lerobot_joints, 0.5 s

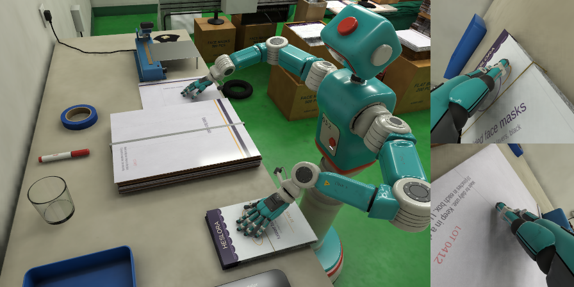R joints 108 81 -108 90 -113 42 -143, 416 -374 -8, 10 -2 -99, 96 -27 10, 27, tips 45 58 57, 22 90 68, 4 99 70, -14 91 68, -31 76 61. L joints 105 67 -101 119 47 -66 73, 410 208 9, 10 1 -99, -98 -18 -10, 28, tips 46 -58 57, 22 -91 68, 4 -100 69, -14 -92 68, -31 -75 62. Torso joints 189. Camera 654 556 625, -24 -70 -67, -96 29 4
{"right_j1.pos": 108.3, "right_j2.pos": 80.9, "right_j3.pos": -108.1, "right_j4.pos": 89.5, "right_j5.pos": -112.8, "right_j6.pos": 42.0, "right_j7.pos": -143.4, "right_grip.pos": 42, "right_thumb_x.pos": 45.5, "right_thumb_y.pos": 57.9, "right_thumb_z.pos": 57.3, "right_index_x.pos": 21.7, "right_index_y.pos": 90.1, "right_index_z.pos": 68.1, "right_middle_x.pos": 3.7, "right_middle_y.pos": 99.3, "right_middle_z.pos": 69.8, "right_ring_x.pos": -14.1, "right_ring_y.pos": 91.5, "right_ring_z.pos": 68.4, "right_little_x.pos": -30.9, "right_little_y.pos": 75.8, "right_little_z.pos": 60.5, "left_j1.pos": 105.3, "left_j2.pos": 67.3, "left_j3.pos": -100.9, "left_j4.pos": 118.8, "left_j5.pos": 47.4, "left_j6.pos": -65.9, "left_j7.pos": 73.1, "left_grip.pos": 44, "left_thumb_x.pos": 45.6, "left_thumb_y.pos": -57.7, "left_thumb_z.pos": 57.4, "left_index_x.pos": 21.9, "left_index_y.pos": -91.0, "left_index_z.pos": 68.0, "left_middle_x.pos": 4.2, "left_middle_y.pos": -99.5, "left_middle_z.pos": 69.5, "left_ring_x.pos": -14.0, "left_ring_y.pos": -91.9, "left_ring_z.pos": 68.1, "left_little_x.pos": -30.8, "left_little_y.pos": -75.4, "left_little_z.pos": 61.6, "t1.pos": 189.2}

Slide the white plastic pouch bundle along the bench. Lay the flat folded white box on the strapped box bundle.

{"right_j1.pos": 108.3, "right_j2.pos": 93.1, "right_j3.pos": -106.5, "right_j4.pos": 104.2, "right_j5.pos": -117.7, "right_j6.pos": 45.6, "right_j7.pos": -141.0, "right_grip.pos": 17, "right_thumb_x.pos": 45.8, "right_thumb_y.pos": 58.3, "right_thumb_z.pos": 57.6, "right_index_x.pos": 20.9, "right_index_y.pos": 86.7, "right_index_z.pos": 70.7, "right_middle_x.pos": 3.9, "right_middle_y.pos": 88.5, "right_middle_z.pos": 78.4, "right_ring_x.pos": -14.1, "right_ring_y.pos": 88.1, "right_ring_z.pos": 71.7, "right_little_x.pos": -31.0, "right_little_y.pos": 75.8, "right_little_z.pos": 60.5, "left_j1.pos": 106.2, "left_j2.pos": 73.4, "left_j3.pos": -99.5, "left_j4.pos": 128.6, "left_j5.pos": 48.3, "left_j6.pos": -70.3, "left_j7.pos": 74.2, "left_grip.pos": 33, "left_thumb_x.pos": 46.1, "left_thumb_y.pos": -57.1, "left_thumb_z.pos": 57.4, "left_index_x.pos": 21.7, "left_index_y.pos": -87.2, "left_index_z.pos": 70.9, "left_middle_x.pos": 2.9, "left_middle_y.pos": -89.5, "left_middle_z.pos": 78.4, "left_ring_x.pos": -14.1, "left_ring_y.pos": -87.3, "left_ring_z.pos": 72.4, "left_little_x.pos": -31.0, "left_little_y.pos": -76.6, "left_little_z.pos": 60.3, "t1.pos": 188.9}
